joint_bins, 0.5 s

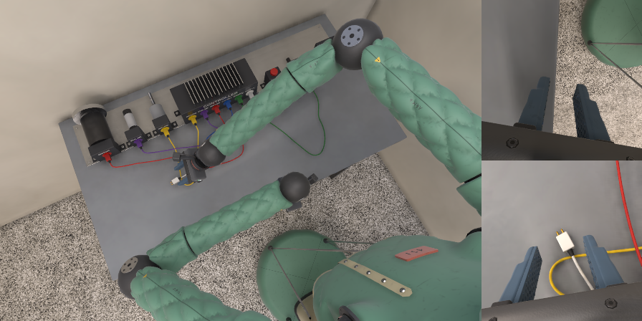R joints 83 0 -124 91 50 -20 -139, 635 334 69, 12 64 -76, 98 -18 0, 48. L joints 40 36 -85 131 -137 96 -10, 393 35 64, 0 0 -100, -98 18 0, 28. Torso joints 863. Base. Camera 320 256 1141, 24 -13 -96, -45 -89 1

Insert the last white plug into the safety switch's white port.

128 110 110 107 145 145 119 81 128 128 128 128 128 128 128 64 128 128 128 128
